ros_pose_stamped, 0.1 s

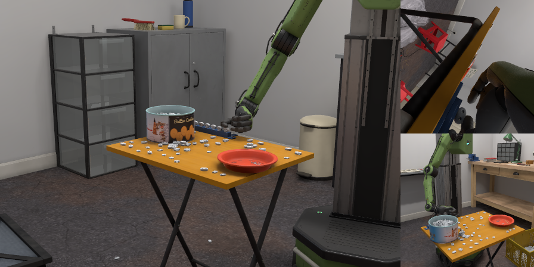R 305 -448 38, 88 -46 -6, 46 89 -3, 11, tips 14 28 107, 18 65 108, 7 43 74, -10 40 66. Base. Camera 1917 164 444, -89 -39 -24, -40 91 1
pose: {position: {x: 0.3045, y: -0.4476, z: 0.0381}, orientation: {x: 0.165, y: 0.709, z: -0.173, w: 0.663}}
gripper: {position: 0.0109}
thumb: {thumb_x: 0.0144, thumb_y: 0.0284, thumb_z: 0.1065}
index: {index_x: 0.0177, index_y: 0.0654, index_z: 0.1082}
middle: {middle_x: 0.0066, middle_y: 0.0433, middle_z: 0.0738}
ring: {ring_x: -0.0098, ring_y: 0.0401, ring_z: 0.0662}
base: {forward: 0.0000, left: 0.0000, turn_left: 0.000}

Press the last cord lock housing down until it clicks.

pose: {position: {x: 0.3042, y: -0.4484, z: 0.0340}, orientation: {x: 0.168, y: 0.709, z: -0.175, w: 0.662}}
gripper: {position: 0.0114}
thumb: {thumb_x: 0.0185, thumb_y: 0.0284, thumb_z: 0.1066}
index: {index_x: 0.0177, index_y: 0.0660, index_z: 0.1080}
middle: {middle_x: 0.0066, middle_y: 0.0438, middle_z: 0.0735}
ring: {ring_x: -0.0097, ring_y: 0.0401, ring_z: 0.0663}
